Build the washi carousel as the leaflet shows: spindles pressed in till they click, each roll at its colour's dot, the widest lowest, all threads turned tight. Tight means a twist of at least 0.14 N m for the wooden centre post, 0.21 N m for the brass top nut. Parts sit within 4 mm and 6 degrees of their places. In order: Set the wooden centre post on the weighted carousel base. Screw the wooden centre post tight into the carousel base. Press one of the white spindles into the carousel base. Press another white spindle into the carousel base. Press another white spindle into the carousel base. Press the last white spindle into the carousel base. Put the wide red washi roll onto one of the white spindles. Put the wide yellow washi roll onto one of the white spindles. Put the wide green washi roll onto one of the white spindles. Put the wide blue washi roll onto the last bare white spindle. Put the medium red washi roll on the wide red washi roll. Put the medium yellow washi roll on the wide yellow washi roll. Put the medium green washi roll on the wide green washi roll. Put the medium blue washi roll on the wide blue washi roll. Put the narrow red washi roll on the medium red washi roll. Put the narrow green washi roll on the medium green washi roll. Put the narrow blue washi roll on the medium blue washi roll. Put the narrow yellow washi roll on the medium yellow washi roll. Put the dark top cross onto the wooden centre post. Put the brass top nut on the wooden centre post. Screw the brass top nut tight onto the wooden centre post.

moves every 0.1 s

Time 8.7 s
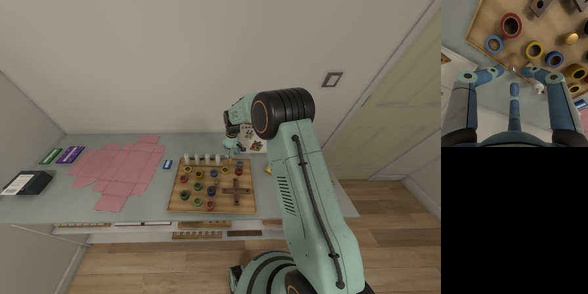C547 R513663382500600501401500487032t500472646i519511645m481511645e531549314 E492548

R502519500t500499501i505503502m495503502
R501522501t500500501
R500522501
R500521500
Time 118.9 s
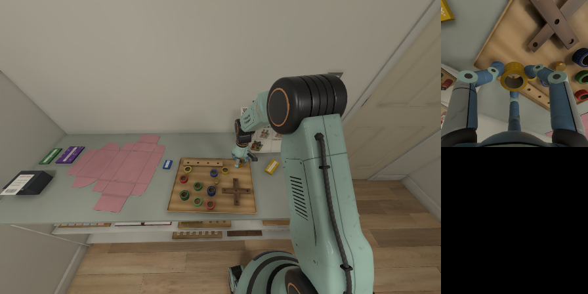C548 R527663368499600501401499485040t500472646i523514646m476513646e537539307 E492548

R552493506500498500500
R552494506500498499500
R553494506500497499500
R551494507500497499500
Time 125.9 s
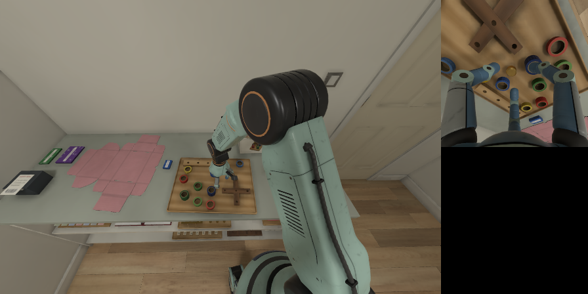C548 R495667343500600501404500472058t500463647i532518647m468518646e521535298 E492548

R448507485
R449506485
R448506486
R448507486
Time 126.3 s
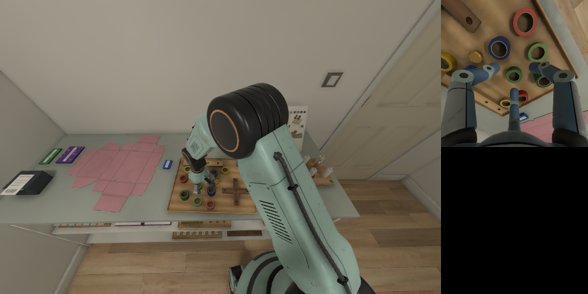C548 R474670337500600501404500472058t500463647i532518647m468518646e508540295 E492548

R453509487
R460510489
R471512491
R482512494
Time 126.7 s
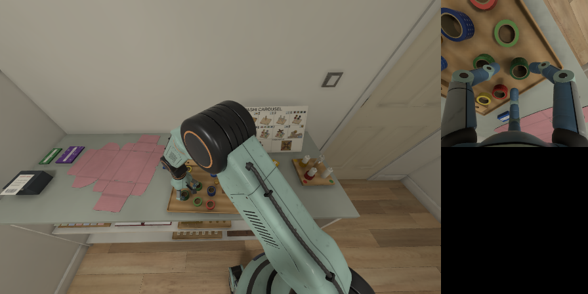C548 R454675331500600500404500472058t500463647i532518647m468518646e497547293 E492548

R492507498
hold
R500500500500501500500
hold
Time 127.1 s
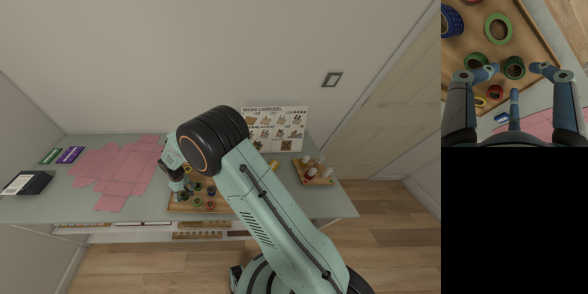C548 R451676330499600500404500473058t500463647i532518647m468518646e496549293 E492548

R500500500500500500500
R500502500
R500512500
R500521500
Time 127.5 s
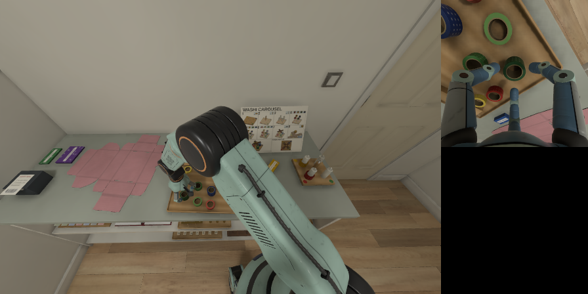C547 R451679330499600500404500473058t500463647i532518647m468518646e495550294 E492548

R500520500
R500514500
R500506500
hold
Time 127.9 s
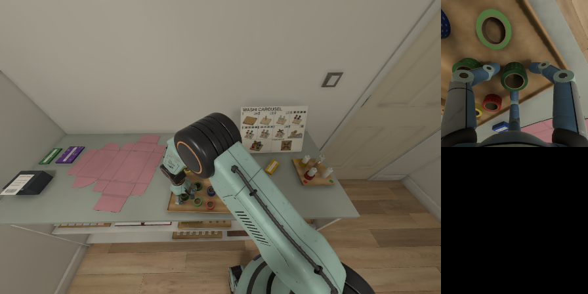C548 R451685330500600500404500473058t500463647i532518647m468518646e493554296 E492548

hold
R500500500t500506500i495498500m504498500
hold
Rt500506500i495498500m504498500
Rt500506500i495497500m504498500
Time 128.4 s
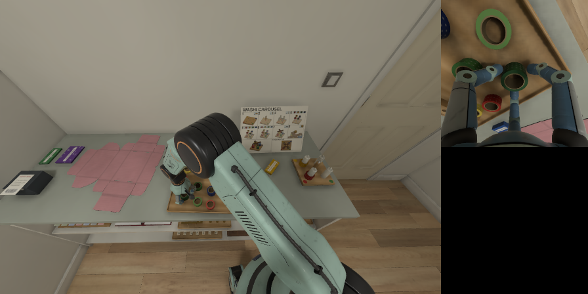C548 R451685330499600501404500473049t500468647i528516647m471516646e493554296 E492548

Rt500506500i496497500m504498500
Rt500506500i496497500m504498500
Rt500502500i499499500m501500500
Rt500506497i492496497m507496497
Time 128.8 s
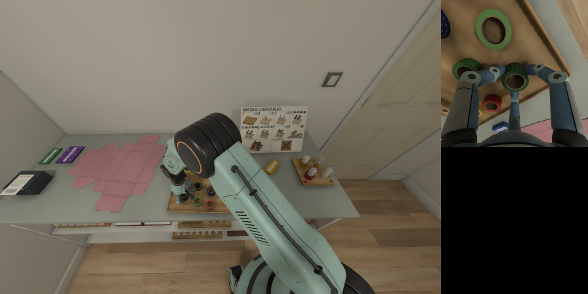C548 R451685330499600501404500473042t500473648i525515647m474516647e493554296 E492548

Rt500511495i486492494m513492495
Rt500514494i482490492m517490493
R500498500
R500489500
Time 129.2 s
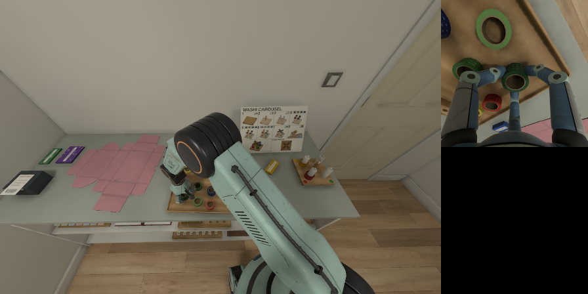C548 R451684330499600500404500473039t500474646i524514646m475515646e493554296 E492548

R502478501
R514470502500501500500
R529467504500502500500
R541474506500504500500
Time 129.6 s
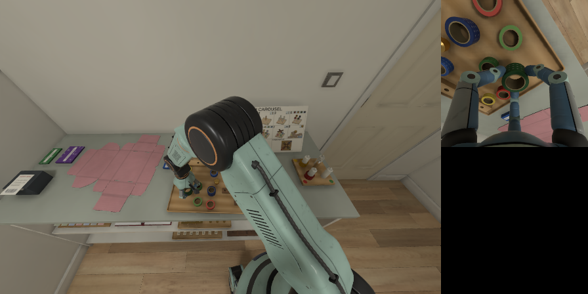C547 R460671332499600501403499475039t500474646i524514646m475515646e500544293 E492548

R548484507499505500500
R552491508499506499500
R553494508500507499500
R554495507500507499500
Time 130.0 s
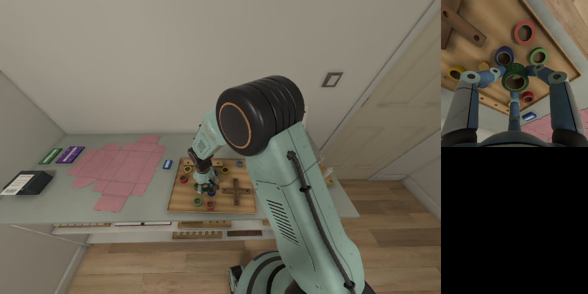C548 R483667335499600501401499485039t500474646i524514646m475515646e513536294 E492548

R554494507500508499500
R552494508500508500500
R554495508500509500500
R553495507500509499500
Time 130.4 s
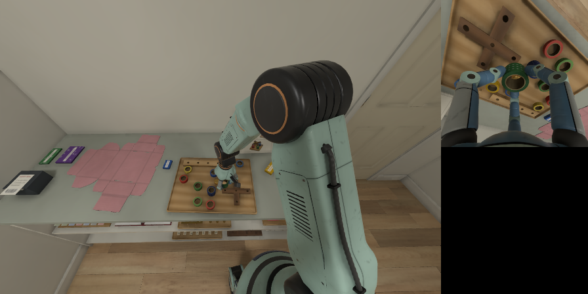C548 R504665338498600501400498495039t500474646i524514646m475515646e526530295 E492548

R554494508500509499500
R552495508500509499500
R552495508500509499500
R553495508500510499500
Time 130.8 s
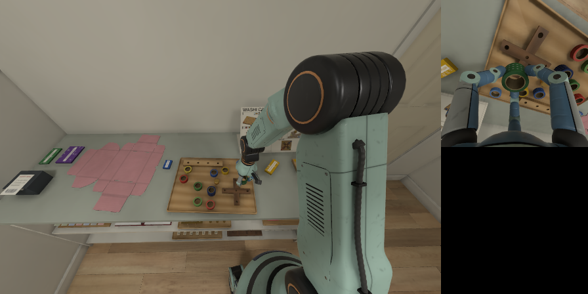C548 R530663342499600501401499511039t500474646i524514646m475515646e539528295 E492548

R552495508500510499500
R553494508499510499500
R553494508499510499500
R554495508500510499500
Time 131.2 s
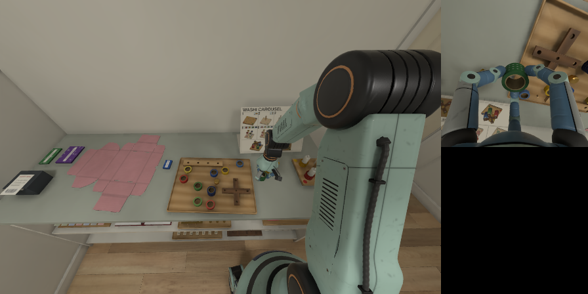C548 R551660345499600500403499525039t500474646i524514646m475515646e550527295 E492548

R552496507500510499500
R553495508500510499500
R553495508500510499500
R553495508500510499500i484489493m517491493
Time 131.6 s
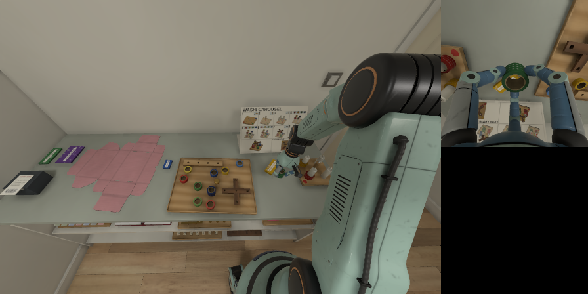C548 R578658348499600500409499541039t500474646i524514646m475515646e561528296 E492548

R552495508500510499500
R554495508500509499500
R554495508500509499500
R553495508500509499500
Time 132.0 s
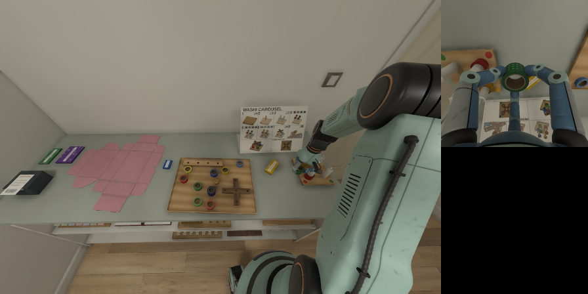C548 R599656351499600500415499552039t500474646i524514646m475515646e572531297 E492548

R552495508500508499500
R554495508500507499500
R553495508500507499500
R553495508500507500500
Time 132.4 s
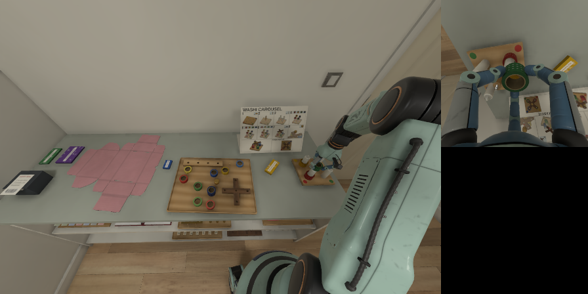C548 R625653355500600500422500563039t500474646i524514646m475515646e584538299 E492548

R552497508501506500500
R548501507501505499500
R542505506500504499500
R530510504500503499500
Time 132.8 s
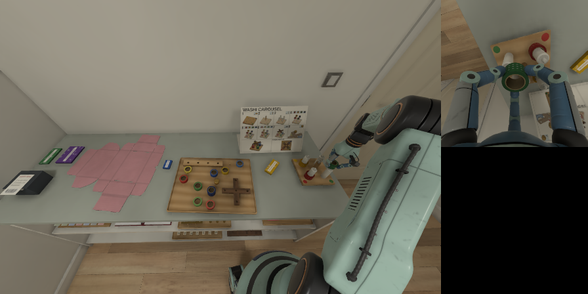C548 R645654358499600500427499568039t500474646i524514646m475515646e595547301 E492548

R517512503
R507508501
R501503500
hold
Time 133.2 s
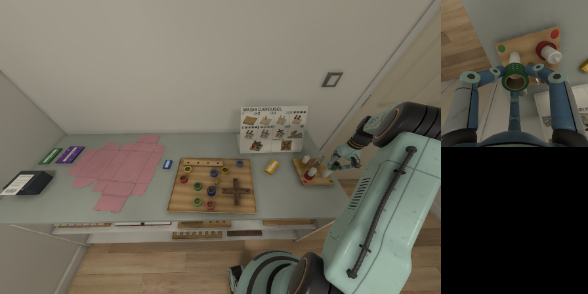C548 R648657359500600501427500569039t500474646i524514646m475515646e598551302 E492548

hold
R500509500t500512496i483491493m516490493
R500518499501501500500
R500518499
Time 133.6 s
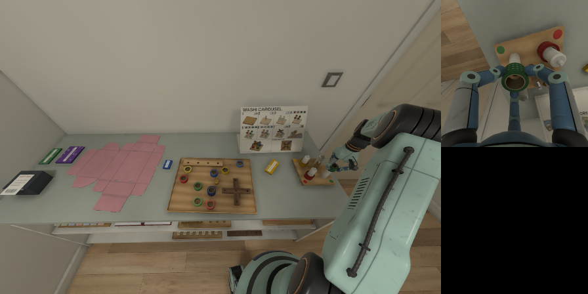C548 R648662358500600501428499569039t500474647i524514646m475514646e599553303 E492548

R500516499
R499522500
R499529501
R500533501
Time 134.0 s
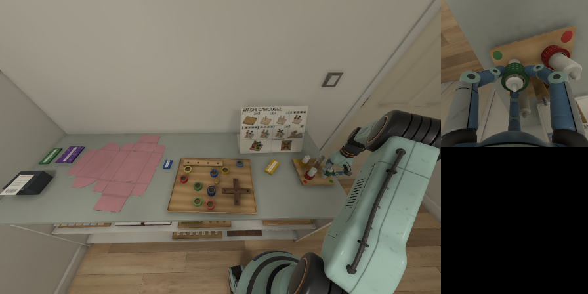C548 R648673358500600501428499569039t500474647i523514646m475514646e601558305 E492548

R500530500
R500522499
R500510500
R500504500
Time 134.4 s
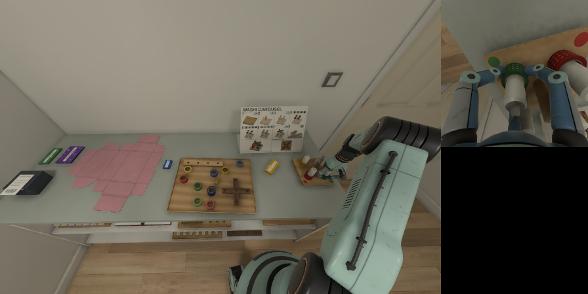C548 R648681358500600501428499569039t500474647i523514646m475514646e603564307 E492548

hold
hold
hold
R500499500t500506498i492495497m509496497
R500498500t500501500i499500500m501500500
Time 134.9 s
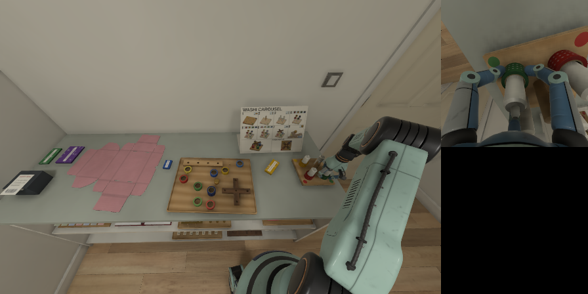C548 R648680358500600501428499569040t500474647i524514646m474514646e603564307 E492548

R500496500t500498500i502501500m498501500
R500492500t500496500i503502500m496502500
R500481500t500490500i507504500m493504500
R500470500t500491500i507504500m493504500
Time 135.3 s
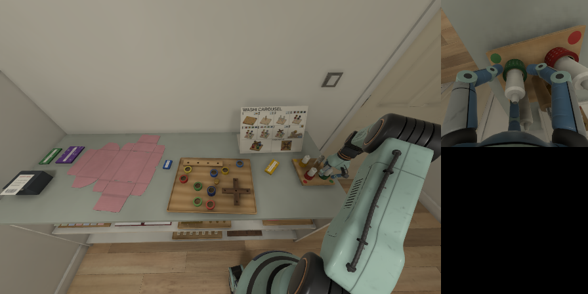C548 R648674358500600502428499569053t500466647i529517647m469517647e602561306 E492548

R500458500i505502500m497502500
R497452500t500498500
R483457498500499501500
R467470495
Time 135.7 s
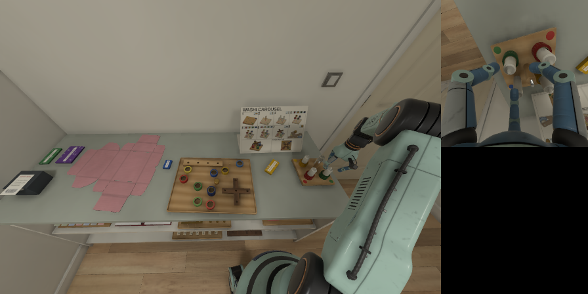C547 R645658358500600502428498569059t500463647i532518647m467519647e596549301 E492548

R454484494499499500500
R449497493499499500500
R446504493499498501500
R447506492500498501500
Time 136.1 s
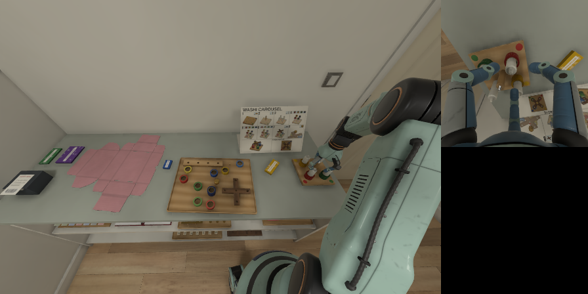C548 R620655355500600501426499567059t500463647i532518647m467519647e584538299 E492548

R447507492500498500500
R446507492499498500500
R446507493499498501500m501500500
R448506493500498501500
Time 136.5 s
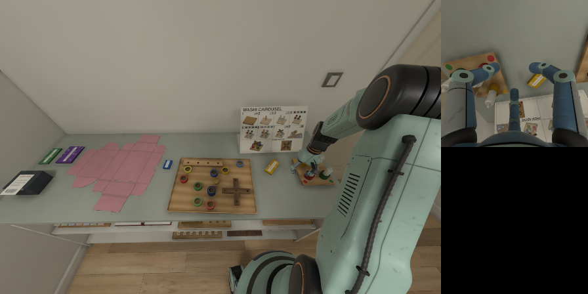C548 R597658351500600501424499565059t500463647i532518647m468519647e573532298 E492548

R447507492500498501500
R448507493500498501500
R448507493500497501500
R447507492
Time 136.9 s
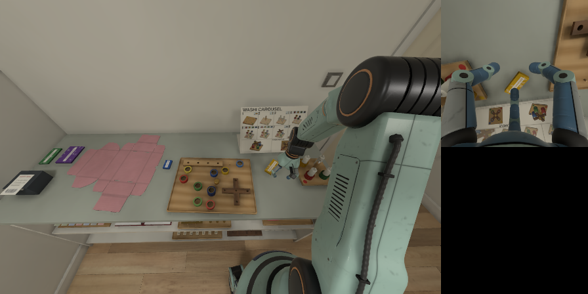C548 R574661348500600501422499562059t500463647i532518647m468519647e562529297 E492548

R448506493500498500500
R447506493500497500500
R448507493
R447507493500498501500
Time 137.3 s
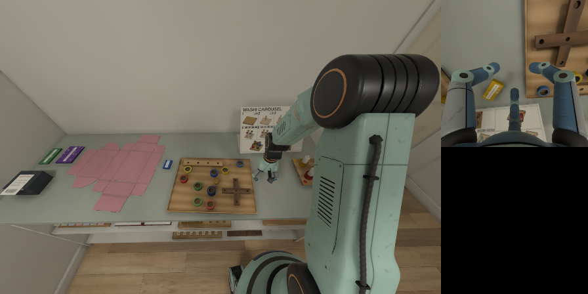C548 R553664346500600501420500560059t500463647i532518647m468519647e551529297 E492548

R448507492500497501500
R448507493
R448507493499498501500
R448507493
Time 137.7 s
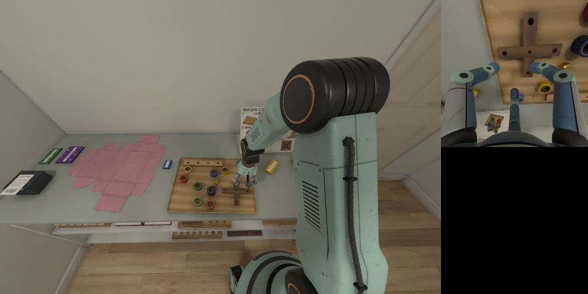C548 R527667342500600501418500557059t500463647i532518647m468519647e539530298 E492548

R449507493500498501500
R448507493500498501500
R448507494500498501500
R448508494500498501500
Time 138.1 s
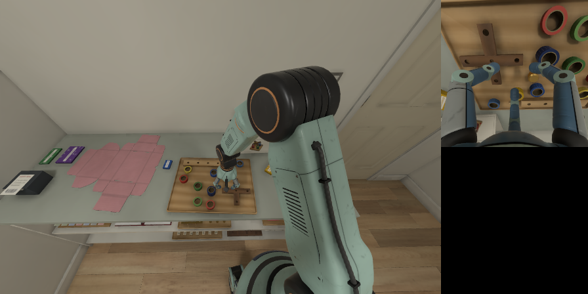C548 R503670339500600501416500555059t500463647i532518647m468519647e526533298 E492548

R454510494
R459512494500499501500
R471512496
R482511498
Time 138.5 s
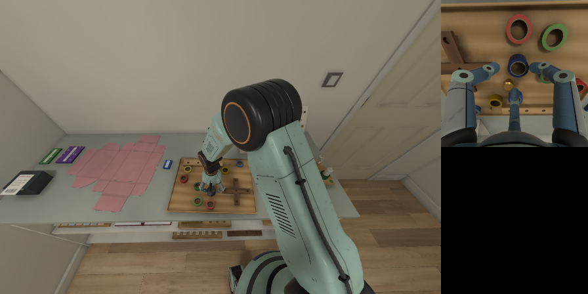C548 R489675337500600501416499554059t500463647i532518647m468519647e515539299 E492548

R493507499
R498503500
hold
R500500500
R500501500
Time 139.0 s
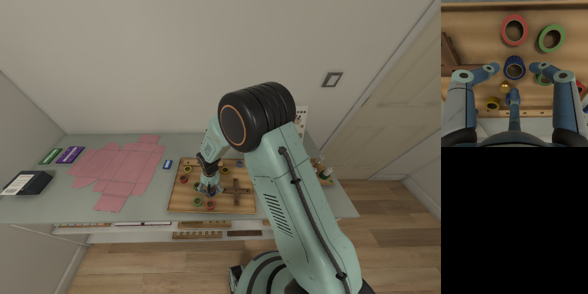C548 R487677336499600501416499554059t500463647i532518647m468519647e514540299 E492548

R500511499
R500521500
R499520500
R500514500
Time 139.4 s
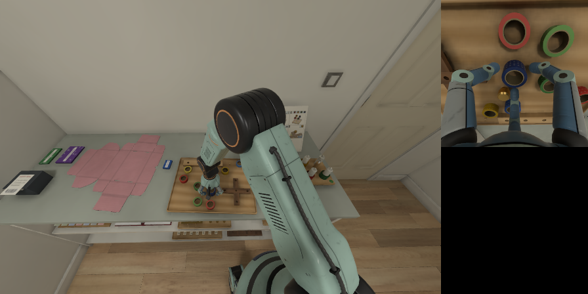C548 R486684336499600500416499554059t500463647i532518647m468519647e512545302 E492548

R500506500
hold
hold
Rt500506500i495497500m504497500
hold
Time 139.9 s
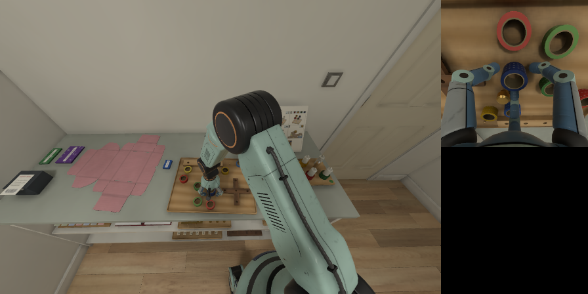C548 R486685336499600501416499554058t500463647i532518647m468519647e511546303 E492548

Rt500506500m504497500
Rt500506500i495497500m504498500
Rt500506500i495497500m504498500
Rt500506500i495497500m504498500
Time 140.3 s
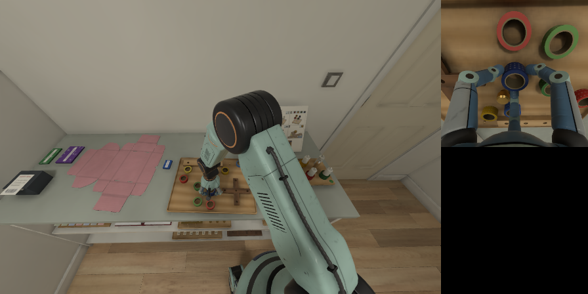C548 R486685336499600501416499554044t500471647i526515647m473516647e511546303 E492548

Rt500503499i497498499m503498499
Rt500508497i490494496m509494497
Rt500513494i484491492m516491493
Rt500514494i483490492m517490492
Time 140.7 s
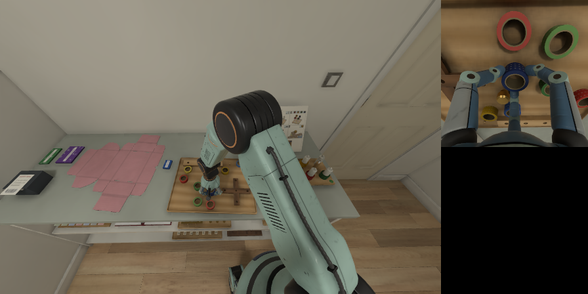C548 R486685336499600501416499554041t500473647i524514646m474515647e511546303 E492548

R500494500
R500484500
R507474501
R518467505500501499500
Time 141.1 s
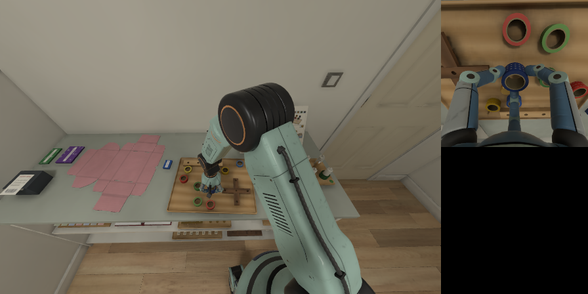C548 R489677337499600501416499554040t500474646i524514646m474514646e514541300 E492548

R531470509500502499500
R542478511500504500500
R547486513499505500500
R549491514499505500500
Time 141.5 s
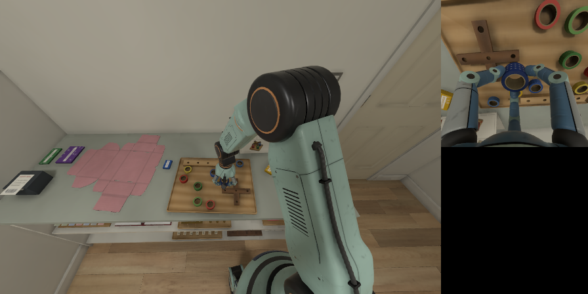C547 R507668342499600500419499559040t500474646i524514646m474514646e526533298 E492548

R550493514500506499500
R551494513500506499500
R551494513500506499500
R550494514500507500500
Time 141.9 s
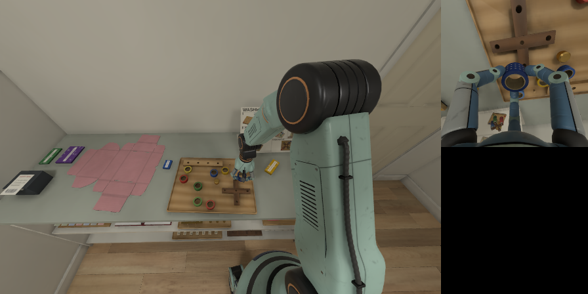C548 R529665348499600501425499566040t500474646i524514646m474514646e538531299 E492548

R550493514500508500500
R550494514500508499500i485490493m517492493
R549494514500507499500
R550494514500508499500
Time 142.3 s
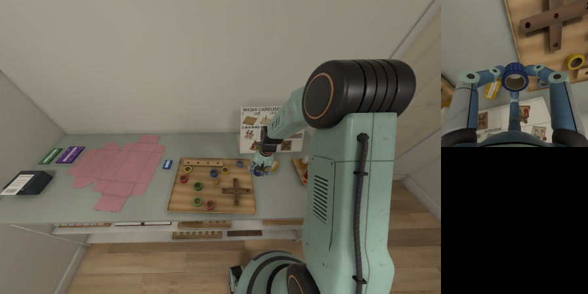C548 R549663353499600500432499573040t500474646i524514646m475515646e549531300 E492548

R550493514500508499500
R549494513500508499500
R550494514500508499500
R550494514500508499500
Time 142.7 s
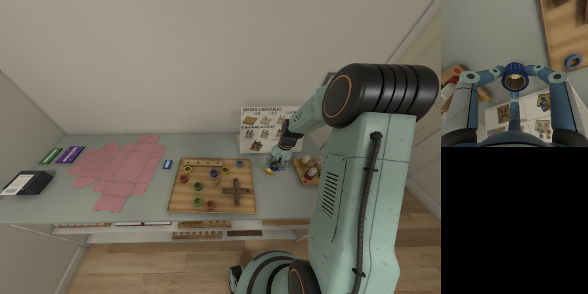C548 R574659360499600500443499582040t500474646i524514646m475515646e560533302 E492548

R551494514500508499500
R551494514501508499500
R549494514501508500500
R549494514500508500500
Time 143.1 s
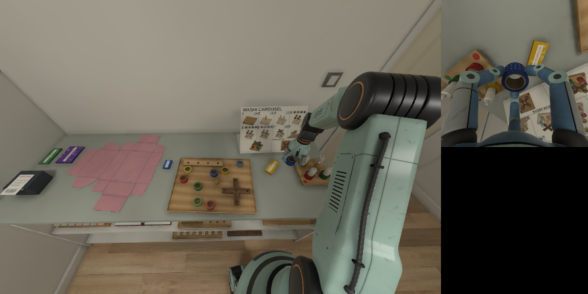C547 R596656366499600501453499588040t500474646i524514646m475515646e570537304 E492548

R550494514500507499500
R551494514500507499500
R550494513500507499500
R551494514500506499500
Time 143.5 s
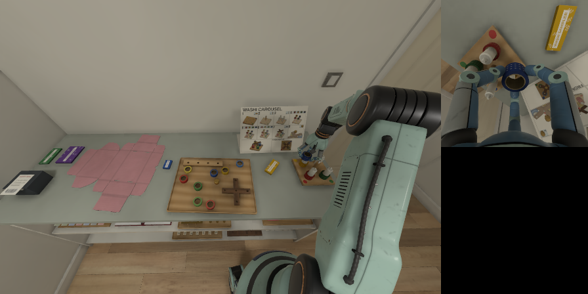C548 R618653372500600500463499593040t500474646i524514646m475515646e581545307 E492548

R550494514501505500500
R549496514501505500500
R548499513500505499500
R542504512500504499500
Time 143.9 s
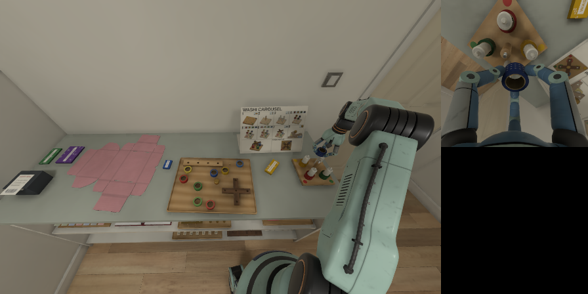C548 R637652377499600500469499595040t500474646i524514646m475515646e593557310 E492548

R533508509501503499500
R520512505
R509511503
R503506501500500500500
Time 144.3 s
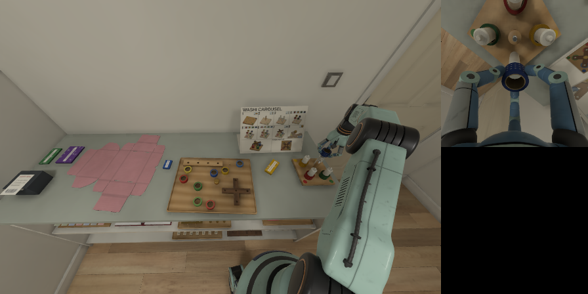C548 R647657380500600501471499596040t500474646i524514646m475515646e599568312 E492548

hold
hold
R499509499501500499500
R499519499
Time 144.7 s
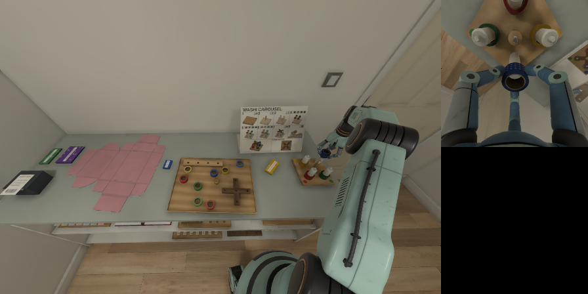C547 R647659380500600502471499596040t500474646i524514646m475515646e599568312 E492548

R500519500
R500516500
R500522500
R500529500
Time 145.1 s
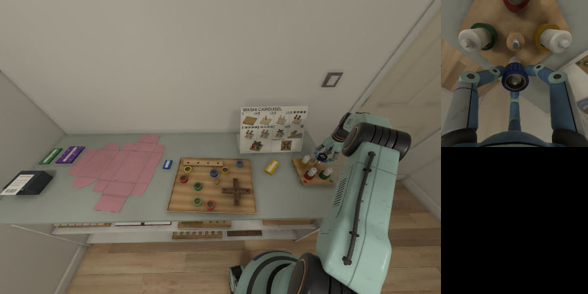C547 R647667380500600502471499596040t500474646i524514646m475515646e600573313 E492548

R500533500
R500530500
R499522500
R500511500
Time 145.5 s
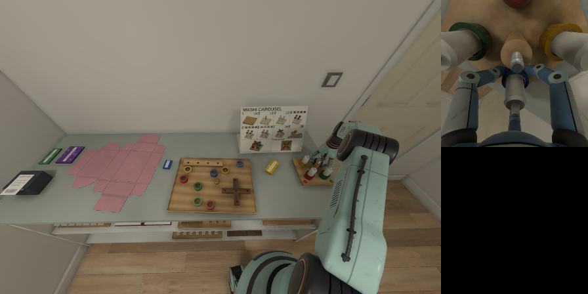C548 R647680380500600501471499596040t500474646i524514646m475515646e601580315 E492548

R500504500
Rt500512495i484490493m516490493
hold
hold
